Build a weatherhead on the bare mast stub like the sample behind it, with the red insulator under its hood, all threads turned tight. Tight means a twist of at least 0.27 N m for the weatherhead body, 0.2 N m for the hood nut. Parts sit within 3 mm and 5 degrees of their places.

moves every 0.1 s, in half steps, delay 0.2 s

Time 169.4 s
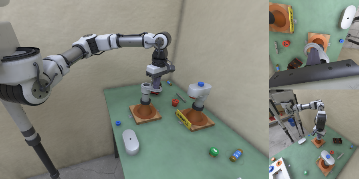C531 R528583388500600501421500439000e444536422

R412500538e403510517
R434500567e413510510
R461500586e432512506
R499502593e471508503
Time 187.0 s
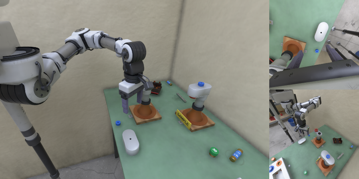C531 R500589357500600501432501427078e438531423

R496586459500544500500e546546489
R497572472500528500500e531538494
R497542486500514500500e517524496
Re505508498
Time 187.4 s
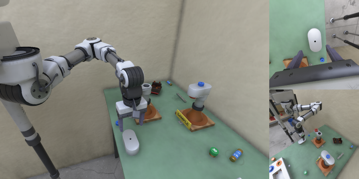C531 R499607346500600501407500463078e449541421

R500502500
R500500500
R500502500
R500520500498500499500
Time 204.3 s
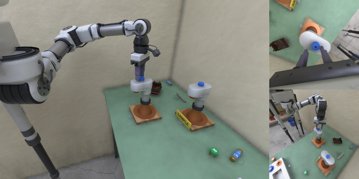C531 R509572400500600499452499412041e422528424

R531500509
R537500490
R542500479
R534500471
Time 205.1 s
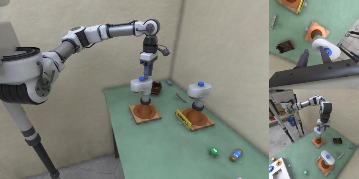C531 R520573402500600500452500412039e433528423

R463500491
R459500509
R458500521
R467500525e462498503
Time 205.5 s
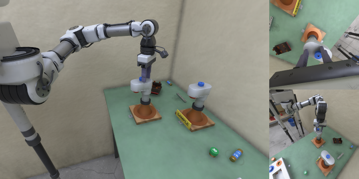C531 R516573395501600500452500412041e430528424

R481502529
R501502538
R517502542
R529502528
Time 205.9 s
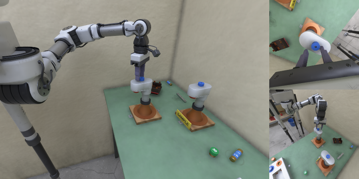C531 R509573400500600499452499412041e422528424

R532500507
R537500490
R540500478
R532500472e534490493
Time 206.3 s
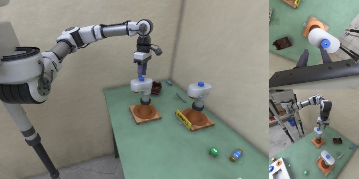C531 R513573406500600500452499412040e425529425

R520500469
R500500461
R482500455
R470500470
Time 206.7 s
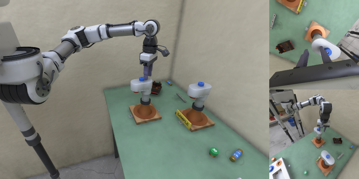C531 R519573403500600500452500412039e432528423

R464500487
R460500496
R461500500499500502460
R478500499499500502500
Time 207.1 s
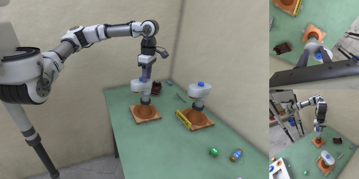C531 R517573395501600500452500412040e430528424

hold
hold
hold
hold
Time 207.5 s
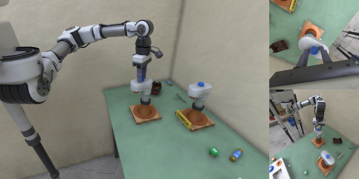C531 R511573395500600499452499412036e426528424

R500498500500508500500e498494499
R500498500500546500500e499506502
R500498500500586500500
R500498500500608500500e501510503
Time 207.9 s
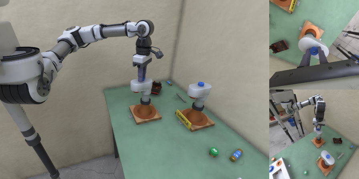C531 R511573395500600499451499413025e426528424

R500500500498612499500e496496500
R500500500498614499500e499506502
R500500500498606499500e499506502
R500500500500568500500
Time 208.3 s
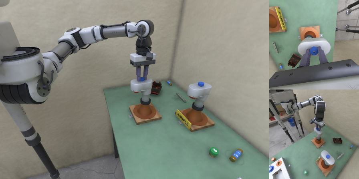C531 R511573395500600500411500455026e427530424

hold
R499500497500508500500
hold
R498500499500502500518
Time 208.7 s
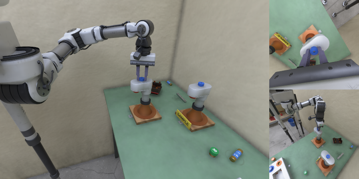C531 R511573395500600500401500513026e427531425

R498500499500502500500
hold
hold
hold
hold
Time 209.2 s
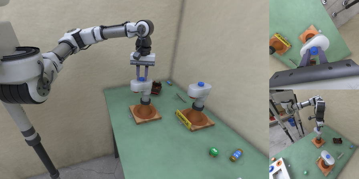C531 R511573395500600500401500514027e427531425

R502496501
R500476500
R499456497e501474494
R486444492e492468492
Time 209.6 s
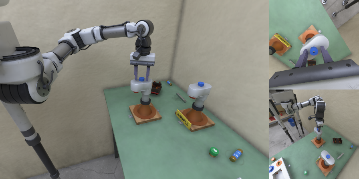C531 R511573395500600500401500515044e427531425

R470444483e482468492
R455456474
R444470469
R445480470
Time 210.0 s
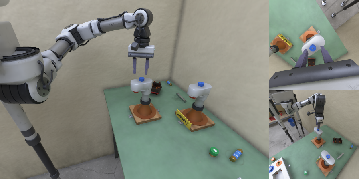C531 R508562393500600500401500515044e425525423

R455486474e466492498
R472492484
hold
hold
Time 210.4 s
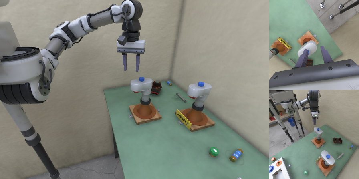C531 R497557387501600500401501515044e417523423

hold
hold
hold
hold
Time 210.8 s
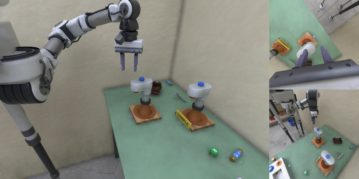C531 R496557387500600500401500515044e416523423

hold
hold
hold
hold
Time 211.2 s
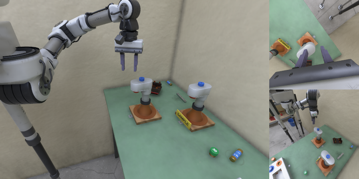C531 R496557387500600500401500515044e416523423

hold
hold
hold
hold
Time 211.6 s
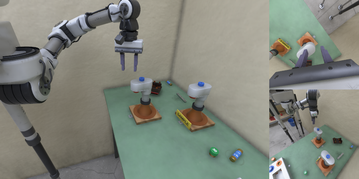C531 R496557387500600500401500515044e416523423

done
